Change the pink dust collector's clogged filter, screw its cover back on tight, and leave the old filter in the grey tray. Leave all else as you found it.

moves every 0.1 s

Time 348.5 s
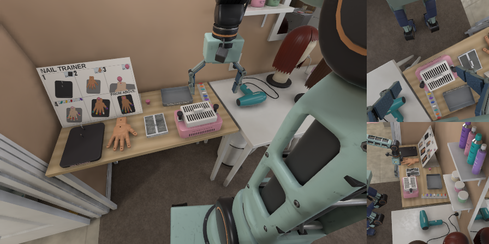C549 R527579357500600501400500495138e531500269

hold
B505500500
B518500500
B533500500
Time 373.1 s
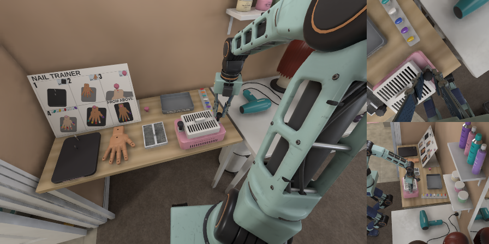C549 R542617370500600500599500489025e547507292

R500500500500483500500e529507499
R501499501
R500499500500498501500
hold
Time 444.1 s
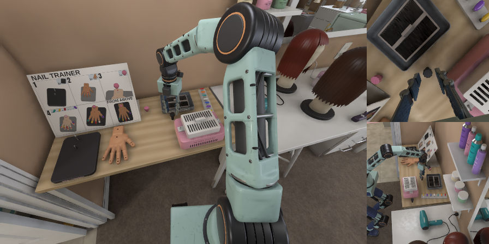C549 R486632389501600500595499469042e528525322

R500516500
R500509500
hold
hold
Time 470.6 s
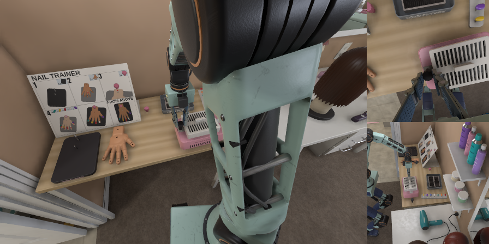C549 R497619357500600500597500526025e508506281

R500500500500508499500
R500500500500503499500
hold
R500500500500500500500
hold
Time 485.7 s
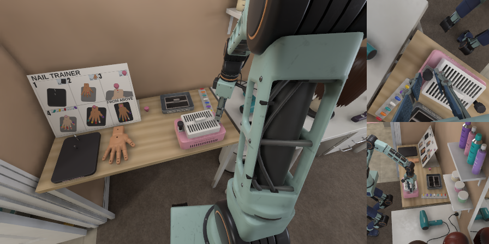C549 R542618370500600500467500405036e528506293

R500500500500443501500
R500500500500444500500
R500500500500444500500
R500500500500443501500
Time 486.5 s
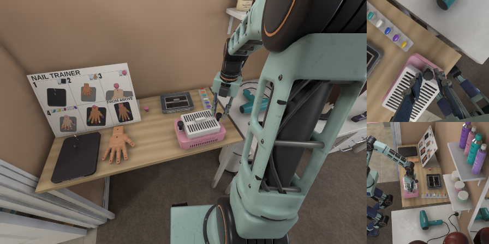C548 R542618370500600500592500462034e533506293

hold
R500500500
hold
hold
R500500500500517500500
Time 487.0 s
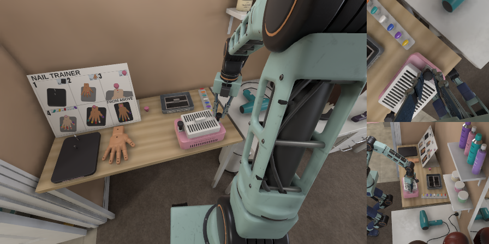C549 R542618370500600500594500466025e533506293

R500500500500535500500
R500500500500547500500
R500500500500553500500
R500500500500556500500
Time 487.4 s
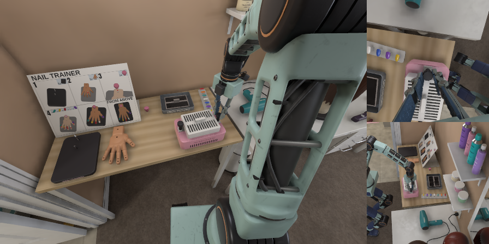C549 R542618370500600500554500416025e531506293

R500500500500557499500
R500500500500557499500
R500500500500557500500
R500500500500558500500
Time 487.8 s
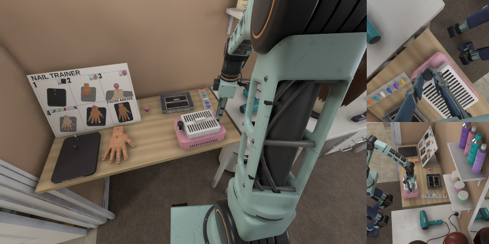C549 R542618370500600500472500404025e529506293

R500500500499558500500e490501502
R500500500499557500500
R500500500499557499500
R500500500500557499500
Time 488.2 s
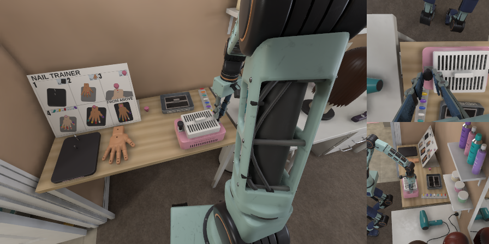C549 R542618370500600500409500459025e525507294

R500500500500557499500
R500500500500558499500
R500500500500557499500
R500500500500557499500e487502502
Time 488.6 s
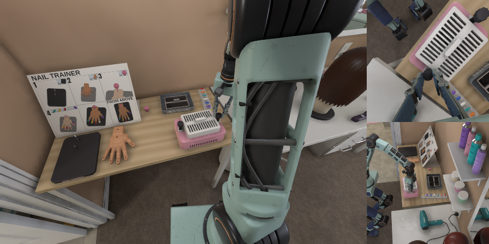C549 R542618370500600500409500543025e522507295

R500500500500558499500
R500500500500557499500
R500500500499557499500
R500500500499557499500
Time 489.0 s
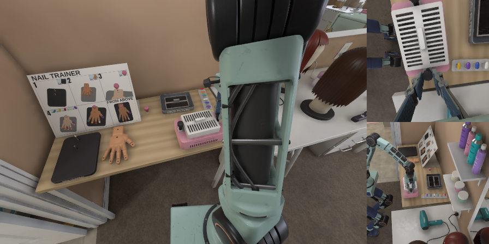C549 R542618370500600500474500597025e516509296

R500501500500557499500
R500501500500557499500e482506504
R500501500500557499500
R500501500500557499500
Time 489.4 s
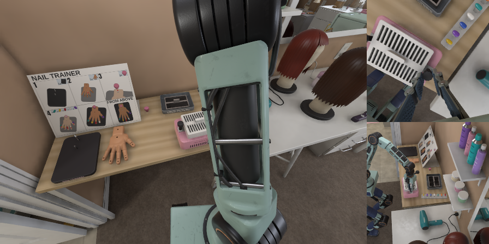C549 R542618370500600500556500583025e510511297

R500501500500557499500
R500501500500557499500
R500501500500558499500e475514507
R500501500499557499500
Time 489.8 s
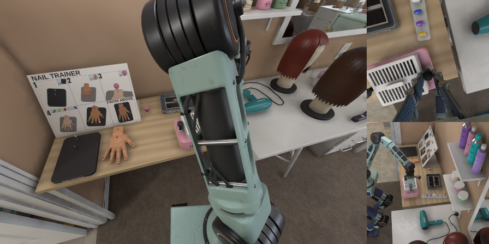C549 R542618370499600500599500511025e501515299

R500501500499555499500
R500501500500544499500e471521511
R500501500500531499510e470524512
R500501500500516499500
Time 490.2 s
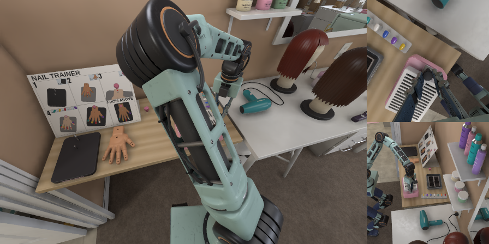C549 R542618370499600501585501448028e490523304

hold
hold
hold
hold
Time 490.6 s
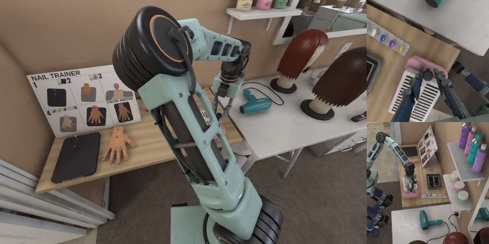C549 R542618370500600501583500444035e488524304

R500500500499484500500e494507504
R500500500499466500500
R500500500500453500500
R501499499500447501500
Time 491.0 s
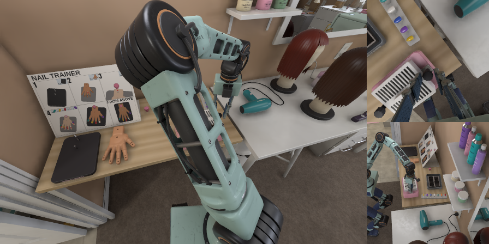C548 R542618370500600500600500495035e490523303

R500500500500445501500
R499500501500444501500
R500499500500443501500
R500499500501443500500
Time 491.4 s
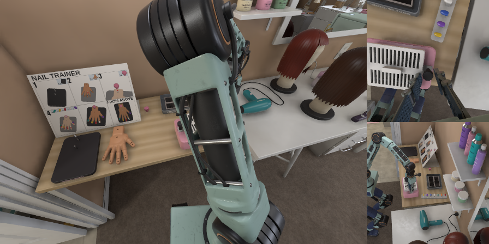C549 R542618370500600499570501571035e500515300

R500500500501443500500
R500500500500444501500
R500500500499443501500
R500499500500444501500
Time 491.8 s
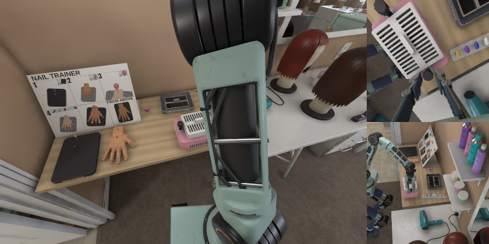C549 R542618370500600499492501600035e510511297

R500500500500444501500
R500500500500444501500
R500500500500444501500
R500500500500444500500e510497497
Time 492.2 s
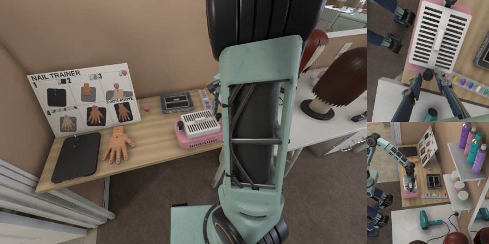C549 R542618370500600500420500560035e517508296

R500500500500444500500
R500500500500443501500
R501500500500444501500
R500500500500444501500
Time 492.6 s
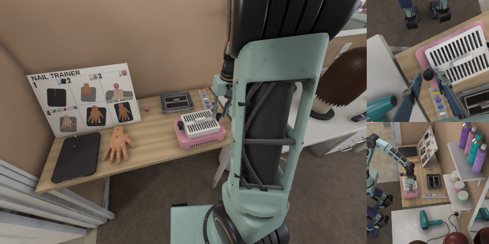C549 R542618370500600500402500479035e522507295

R499500500500444501500
R500500500500444500500e505499499
R500500500500444500500
R500500500500444501500
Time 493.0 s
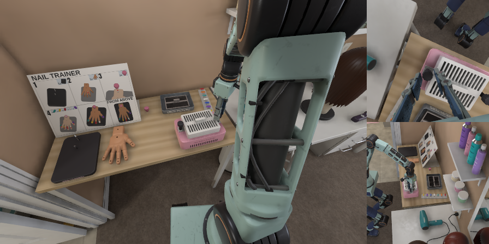C549 R542618370500600500451500413035e525507294

R501499500500443501500
R500500500500444500500
R499500500500444500500
R500500500500443501500
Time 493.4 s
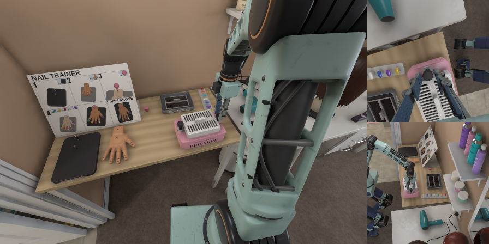C549 R542618370500600500533500406035e529506294

R500500500500444501500
R500500500500446501500
R500500500500456501500
R500500500500470500483e500500499
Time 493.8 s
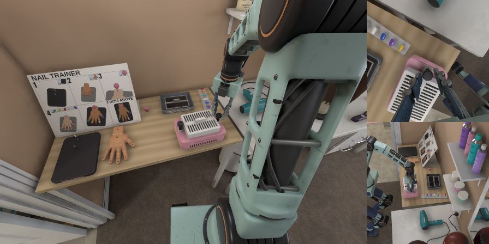C549 R542618370500600500587500451035e532506294

R500500500500484500500
hold
hold
hold
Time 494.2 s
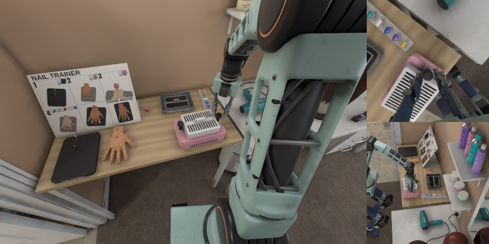C549 R542618370500600500591500459030e531506294

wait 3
R500500500500500500493
hold
hold
R500500500500516500500
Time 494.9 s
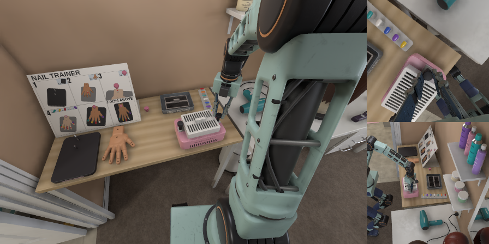C549 R542618370500600500591500459025e531506294

R500500500500534500500
R500500500500546499500
R500500500500552499500
R500500500500556499500
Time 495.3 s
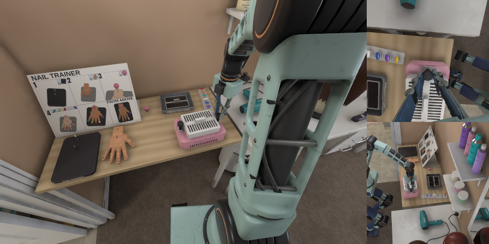C549 R542618370500600500549500413025e530506294

R500500500500556499500
R500500500500556499500
R500500500499556499500e489501502
R500500500499556499500
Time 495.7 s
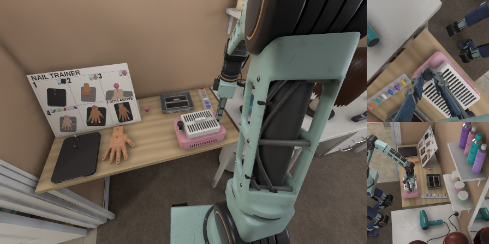C549 R542618370500600500467500405025e526507294

R500500500499556499500
R500500500500556500500
R500500500500557500500
R500500500500557500500
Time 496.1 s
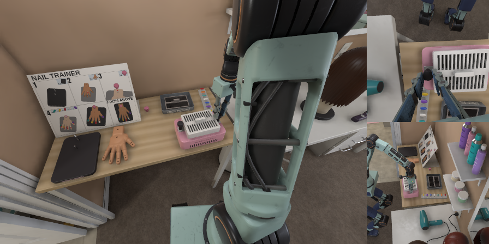C549 R542618370500600500407500462025e523507295

R500500500500556499500
R500500500500556499500e487503502
R500500500500556499500
R500500500500555499500
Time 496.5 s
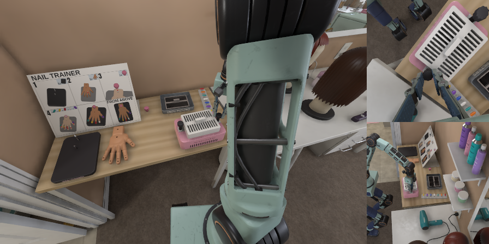C549 R542618370499600500410499544025e519508295

R500501500500556499500
R500501500499556499500
R500501500499556499500e482505505
R500501500499556499500
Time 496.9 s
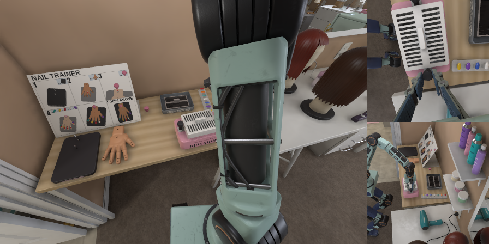C549 R542618370499600501473499596025e513510296

R500501500499556499500
R500501500499555499500
R500501500499556499500
R500501500499556499500e476513508
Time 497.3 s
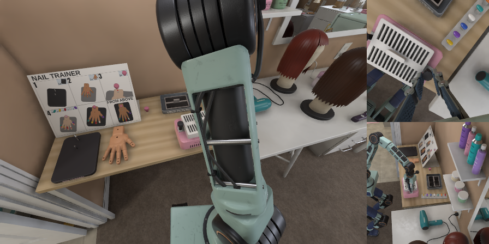C549 R542618370500600501554499584025e506512298

R500501500499555499500
R500501500499556499500
R500501500499554500500
R500501500500544500500
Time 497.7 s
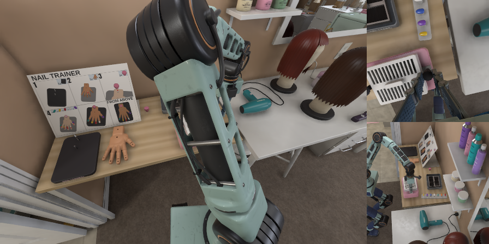C549 R542618370500600500599500517025e496518301

R500501500500533499500
R500501500499530499500
R500501500499527499500
R500501500500520499500
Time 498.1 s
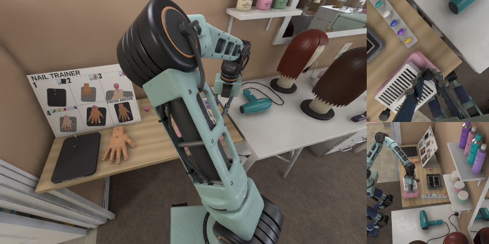C549 R542618370499600500596500471025e490523303

R500501500500513499500e491508503
R500501500500510499500
R500501500500510500500
R500500500500499500500
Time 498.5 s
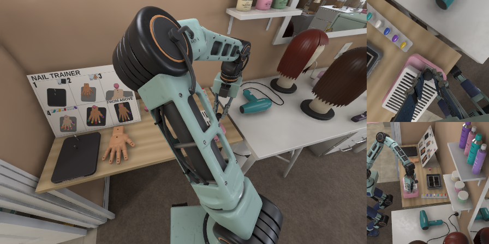C548 R542618370500600500589500455025e488525304

hold
hold
hold
hold
R500500500500500500517
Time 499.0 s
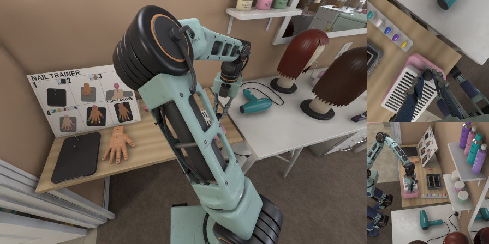C549 R542618370500600500591500459025e488524304

hold
hold
hold
hold
hold
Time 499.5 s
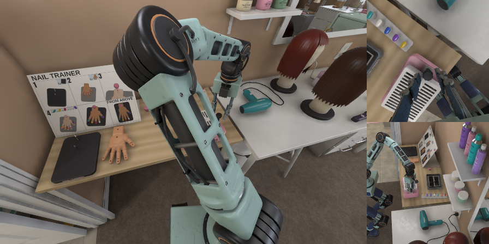C549 R542618370500600500591500459042e488524304

R500490500500499500540
R499479500500500500540
R497467499500500500540
R493458498500500500535e499492485
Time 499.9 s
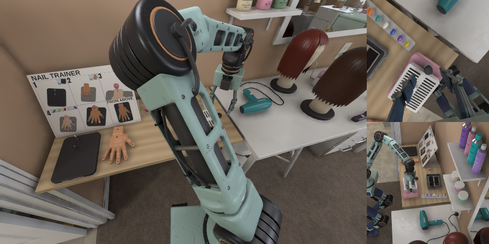C549 R541607369500600501591500459075e489522301

R487456496e490499487
R482460495e483506491
R482471496e482510496
R486482497e489507497
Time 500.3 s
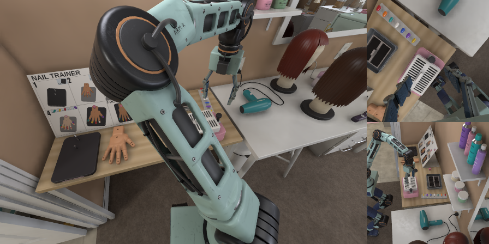C549 R534592367500600501591500459090e483523296

R493491498
R498497499
R500500500
hold
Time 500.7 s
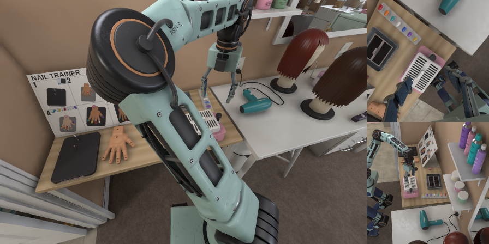C549 R533590367500600501591500459090e482523295

hold
hold
hold
hold
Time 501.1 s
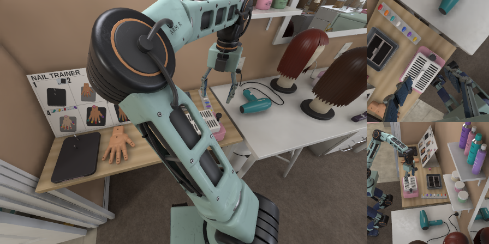C549 R533590367500600500591500459090e482523295

hold
hold
hold
hold
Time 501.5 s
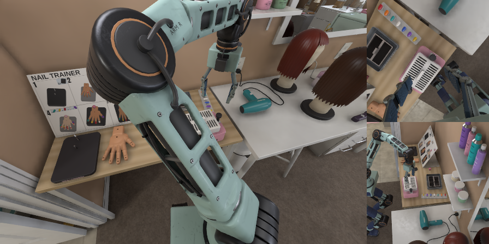C549 R533590367500600500591500459090e482523295

done
